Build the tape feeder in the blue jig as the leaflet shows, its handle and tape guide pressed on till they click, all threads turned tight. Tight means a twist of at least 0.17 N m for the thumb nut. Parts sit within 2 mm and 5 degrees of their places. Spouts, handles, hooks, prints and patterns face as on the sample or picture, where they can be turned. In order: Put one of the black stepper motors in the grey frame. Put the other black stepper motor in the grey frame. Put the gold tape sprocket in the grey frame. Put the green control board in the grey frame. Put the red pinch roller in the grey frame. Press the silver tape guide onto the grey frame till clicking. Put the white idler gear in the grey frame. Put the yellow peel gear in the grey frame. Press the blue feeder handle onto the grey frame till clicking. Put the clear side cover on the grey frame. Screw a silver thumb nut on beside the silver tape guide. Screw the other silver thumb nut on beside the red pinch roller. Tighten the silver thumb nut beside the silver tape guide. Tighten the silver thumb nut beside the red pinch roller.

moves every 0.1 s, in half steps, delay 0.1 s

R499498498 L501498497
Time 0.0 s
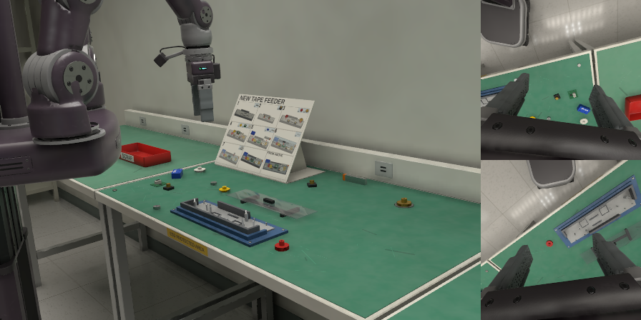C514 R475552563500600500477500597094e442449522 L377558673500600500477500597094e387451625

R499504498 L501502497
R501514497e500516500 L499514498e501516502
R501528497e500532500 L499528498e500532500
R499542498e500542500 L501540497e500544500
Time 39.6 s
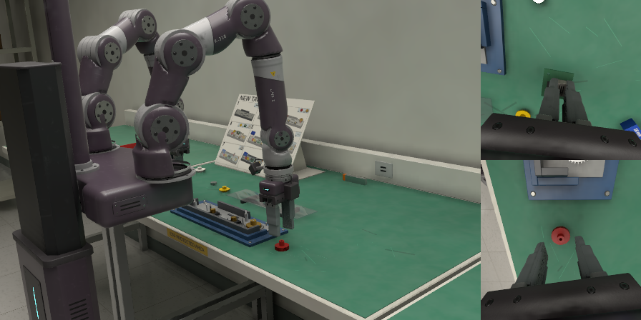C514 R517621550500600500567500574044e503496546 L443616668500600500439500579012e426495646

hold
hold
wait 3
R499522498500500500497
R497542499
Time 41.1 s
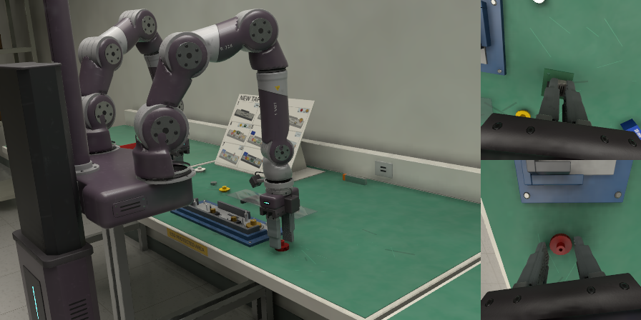C514 R517629550500600500567500574030e507503547 L443616668500600500439500579012e426495646

hold
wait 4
R500496500
R498486501500502500500
R496474502
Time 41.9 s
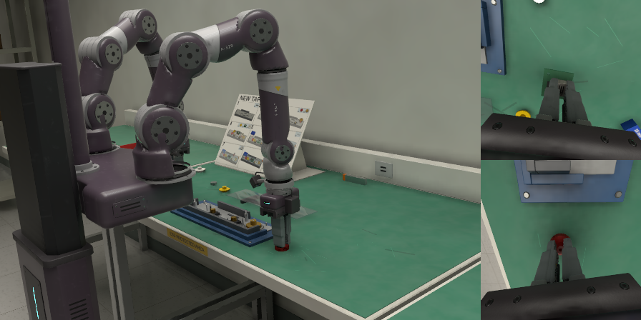C514 R517629550500600500567500574011e507503547 L443616668500600500439500579012e426495646

R492456506500502500500e460466494 Le501500502
R487442515500504500500
R472442535500506500500
R458450557501506502500
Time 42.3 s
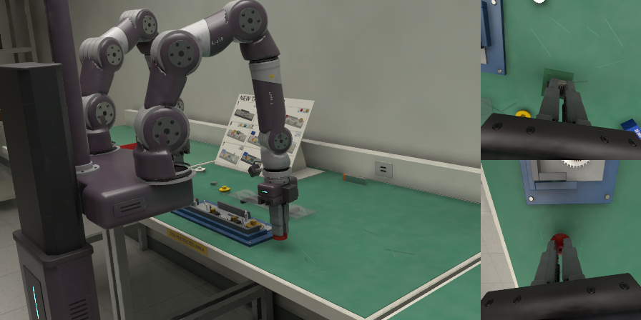C514 R516623551501600500568500573011e500496546 L443616668500600500439500579012e426495647

R444470576501504502500
R438488585501504502500
R435498589501504502500
R433498590503504501500
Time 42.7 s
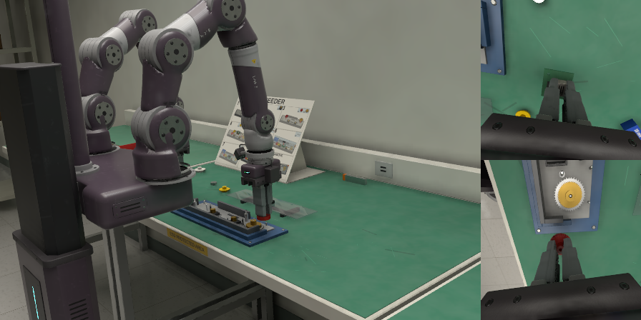C514 R506614566501600499571500570011e489490555 L443616668500600500439500579012e427495647

R434498587503506501500
R432498588
R432500588503504501500
R434500587502506504500
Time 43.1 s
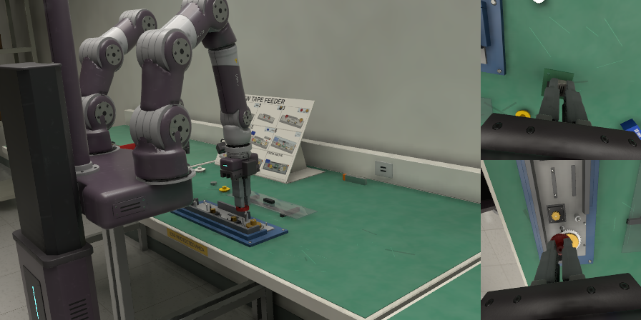C514 R493614585501600499573500568011e479491566 L443616668500600500439500579012e426495647

R435500589502506504500
R433500590503504501500
R434500587503504501500
R435502585501506502500
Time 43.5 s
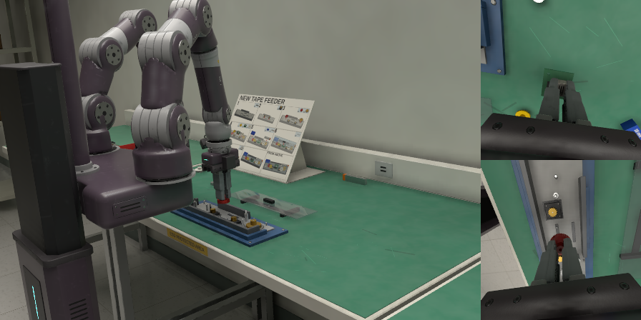C514 R480614603501600499576500565011e470494576 L443616668500600500439500579012e426495647

R445512573501506502500
R458522557503504501500
R477524530
R491520509503502501500
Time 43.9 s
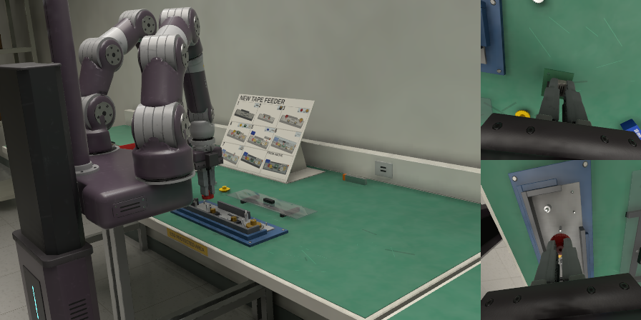C514 R469617619501600499578500562011e463499585 L443616668501600500439500579012e426495647

R497512499
hold
hold
hold
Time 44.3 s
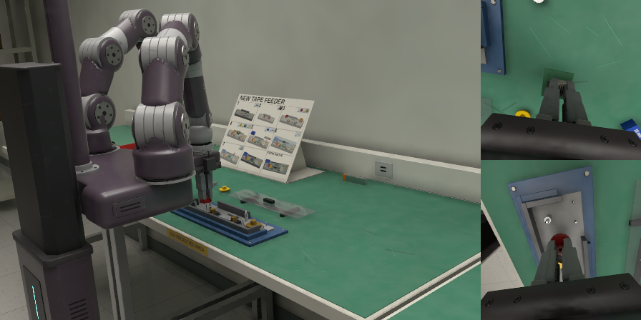C514 R468620620500600500579500562011e462501587 L443616668501600500439500579012e426495647

R502502499
R504506498
R503508497
R501508497
R502504499
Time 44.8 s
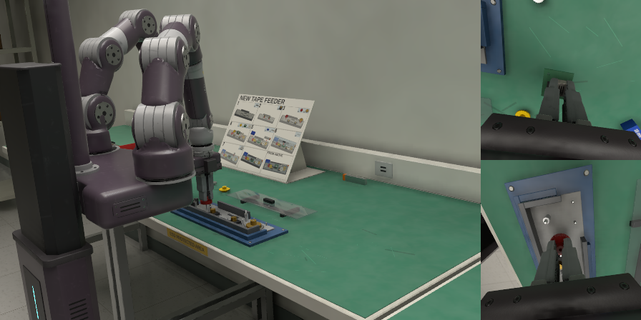C514 R468621621500600500579500562011e463502587 L443616668500600500439500579012e426495647

hold
R500500500
hold
R497500499
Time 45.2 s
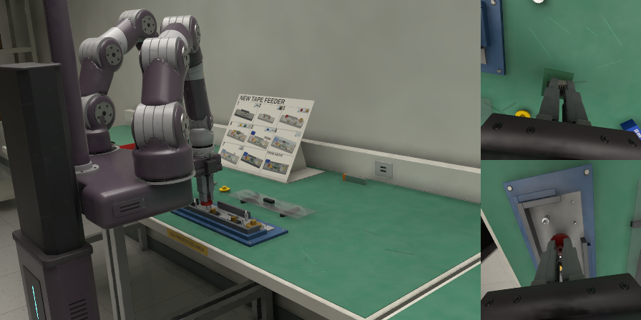C514 R468622621500600500579500562011e463503588 L443616668501600500439500579012e426495647

hold
R498500496
hold
R500500496
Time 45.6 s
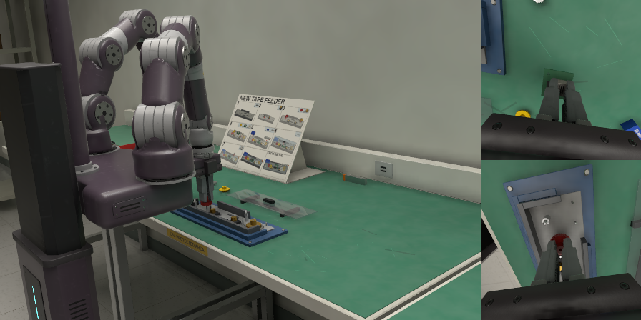C514 R468622621500600500579500562011e463503588 L443616668500600500439500579012e427495647

hold
hold
R501498497
R501502497
R499506498
